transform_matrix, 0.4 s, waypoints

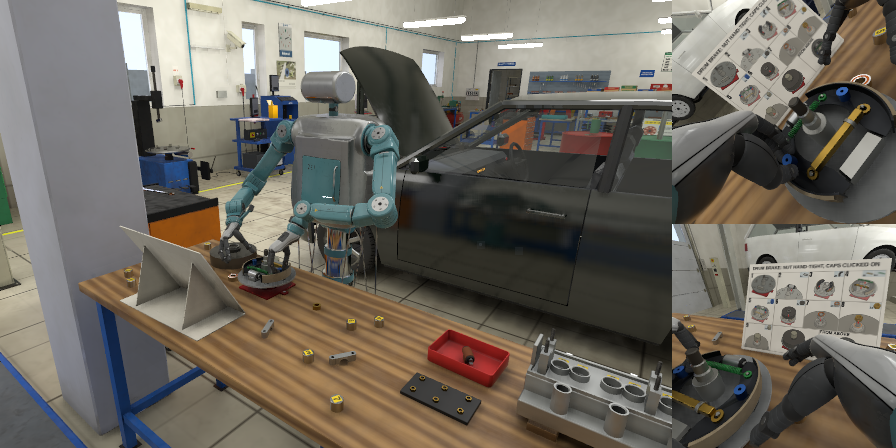R 447 -123 103, 0 67 -74, 100 0 0, 96, tips 15 -12 123, 24 106 124, 7 106 125. L 424 69 93, 0 0 -100, -98 20 0, 13, tips 14 -34 124, 24 -62 125, 6 -62 125. Base. Camera 1394 1086 715, -75 -59 -31, -62 78 1
right matrix: -0.002 1.000 0.004 0.447 0.743 -0.001 0.670 -0.123 0.670 0.004 -0.743 0.103; gripper: 0.096; thumb: 0.015 -0.012 0.123; index: 0.024 0.106 0.124; middle: 0.007 0.106 0.125
left matrix: -0.198 -0.980 -0.001 0.424 -0.980 0.198 -0.001 0.069 0.001 0.000 -1.000 0.093; gripper: 0.013; thumb: 0.014 -0.034 0.124; index: 0.024 -0.062 0.125; middle: 0.006 -0.062 0.125
base: 0.000 0.000 0.000

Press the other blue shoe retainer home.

right matrix: -0.003 1.000 0.004 0.447 0.744 0.000 0.668 -0.122 0.668 0.005 -0.744 0.103; index: 0.024 0.105 0.125
left matrix: -0.199 -0.977 0.074 0.438 -0.980 0.198 -0.019 0.067 0.004 -0.076 -0.997 0.115; gripper: 0.027; thumb: 0.015 -0.026 0.125; index: 0.024 -0.068 0.126; middle: 0.006 -0.068 0.125
base: 0.000 0.001 0.000
